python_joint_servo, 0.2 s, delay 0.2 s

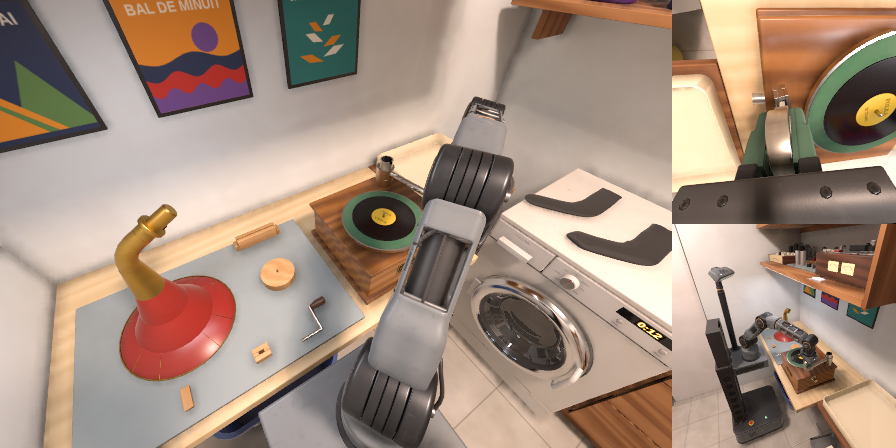R joints 58 37 66 6 83 -71, 357 -442 251, 4 15 -99, -20 97 14, 16. Torso joints 535. Base. Camera 8 124 714, 59 -36 -72, -52 -85 0
arm.servo_j([1.018, 0.644, 1.156, 0.112, 1.452, -1.234])
arm.gripper.move(0.016)
torso.move(0.535)
base.move(0.000, 0.000, 0.000)

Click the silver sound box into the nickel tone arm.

arm.servo_j([1.003, 0.563, 1.292, 0.082, 1.301, -1.226])
arm.gripper.move(0.000)
